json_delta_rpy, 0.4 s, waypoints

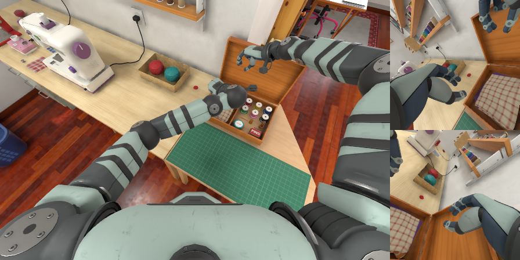R 685 -211 994, 18 15 -97, 75 62 23, 22, tips 13 22 104, 20 57 105, 6 57 106, -9 34 56. L 570 -100 954, 32 -12 -94, -81 -55 -20, 22, tips 13 -22 104, 20 -57 105, 5 -57 105, -8 -34 56. Base. Head 0 62. Camera 120 -3 1471, 46 0 -89, 0 -100 0

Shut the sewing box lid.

{"right": {"position": {"x": -3.8, "y": -35.7, "z": 77.0}, "rotation": {"roll": -2.3, "pitch": 2.8, "yaw": -27.2}, "thumb": {"thumb_x": 0.0, "thumb_y": -0.2, "thumb_z": 0.0}, "index": {"index_x": -0.1, "index_y": -0.7, "index_z": 0.3}, "middle": {"middle_x": 0.0, "middle_y": 0.6, "middle_z": -0.3}, "ring": {"ring_x": 0.0, "ring_y": 0.0, "ring_z": 0.1}}, "left": {"position": {"x": -3.4, "y": 109.5, "z": -4.7}, "rotation": {"roll": 8.9, "pitch": -7.1, "yaw": -7.4}, "thumb": {"thumb_x": 0.3, "thumb_y": -0.4, "thumb_z": 0.2}, "index": {"index_x": -0.1, "index_y": 0.7, "index_z": 0.3}, "middle": {"middle_x": 0.0, "middle_y": -0.2, "middle_z": 0.1}, "ring": {"ring_x": 0.0, "ring_y": -0.5, "ring_z": 0.3}}, "base": {"forward": -0.1, "left": 0.0, "turn_left": 0.0}}
